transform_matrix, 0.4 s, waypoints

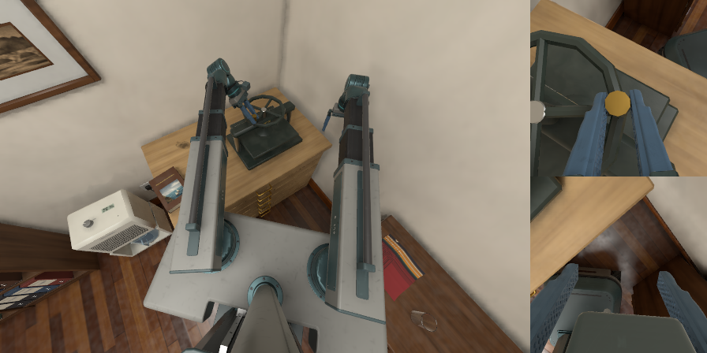R 662 -178 928, 0 0 -100, 0 -100 0, 80. L 609 190 972, -10 -57 -82, -98 17 0, 21. Camera 23 13 1608, 43 10 -90, 21 -98 0
right matrix: 1.000 0.000 -0.002 0.662 0.000 -1.000 0.001 -0.178 -0.002 -0.001 -1.000 0.928; gripper: 0.080
left matrix: -0.143 -0.985 -0.099 0.609 -0.805 0.174 -0.567 0.190 0.576 -0.001 -0.817 0.972; gripper: 0.021

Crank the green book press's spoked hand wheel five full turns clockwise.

right matrix: 1.000 0.000 -0.001 0.662 0.000 -1.000 0.000 -0.177 -0.001 0.000 -1.000 0.928
left matrix: -0.145 -0.985 -0.094 0.680 -0.805 0.173 -0.567 0.263 0.575 -0.007 -0.818 0.971; gripper: 0.017
